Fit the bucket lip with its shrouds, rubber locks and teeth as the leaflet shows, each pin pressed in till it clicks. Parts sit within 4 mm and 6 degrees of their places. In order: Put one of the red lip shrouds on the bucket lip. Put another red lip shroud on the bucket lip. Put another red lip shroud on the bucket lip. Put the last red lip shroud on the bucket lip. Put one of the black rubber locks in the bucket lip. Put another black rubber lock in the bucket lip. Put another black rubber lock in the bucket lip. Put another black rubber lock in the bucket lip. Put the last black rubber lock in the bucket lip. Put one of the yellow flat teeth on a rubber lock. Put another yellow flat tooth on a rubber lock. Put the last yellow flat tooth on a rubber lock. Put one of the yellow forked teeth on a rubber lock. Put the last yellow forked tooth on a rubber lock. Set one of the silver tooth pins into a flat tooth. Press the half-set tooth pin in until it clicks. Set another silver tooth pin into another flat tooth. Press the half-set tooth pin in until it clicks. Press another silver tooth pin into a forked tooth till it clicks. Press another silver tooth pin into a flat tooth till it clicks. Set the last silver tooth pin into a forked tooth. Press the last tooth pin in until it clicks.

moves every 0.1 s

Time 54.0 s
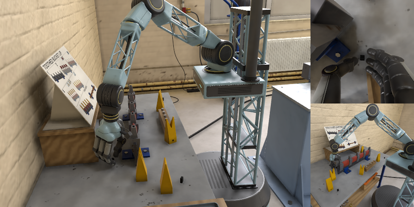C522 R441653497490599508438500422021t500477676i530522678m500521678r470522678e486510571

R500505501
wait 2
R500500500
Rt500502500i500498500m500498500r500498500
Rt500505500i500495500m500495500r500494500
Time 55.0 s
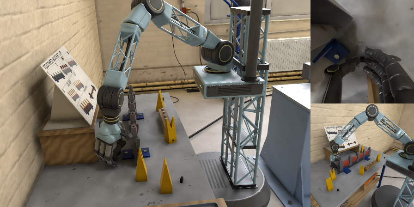C522 R441654497490599508438500422011t500482676i530515678m500516679r470513679e486511571

Rt500499500i500495500r500494500
R500500500i500495500r500494500
Ri500495500
Rt500503499i500500499m500498499r500499499
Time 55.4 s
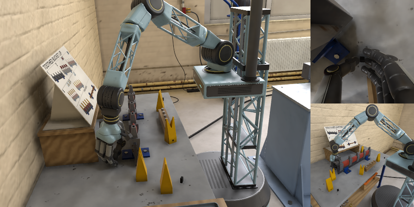C522 R441654497490599508438500422013t500481676i530509678m500516679r470507679e486511571

Rt500506498i500500499m500496499r500499499
hold
hold
Rt500503499m500495498
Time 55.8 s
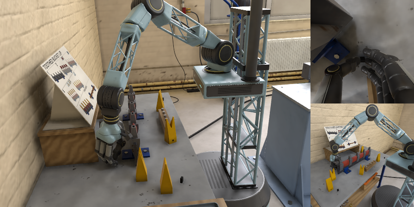C522 R441654497490599508438500422010t500483675i530509677m500517679r470507678e486511571

R500499500
R500496500
R500491500
R500487500
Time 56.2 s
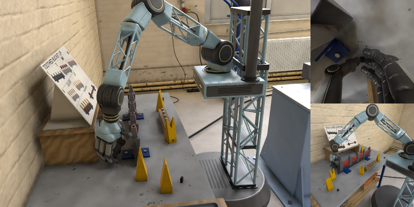C522 R441652497490599508438500422010t500483675i530509677m500517679r470507678e487510571

R500485500
R501484501
R501483501
R501481500
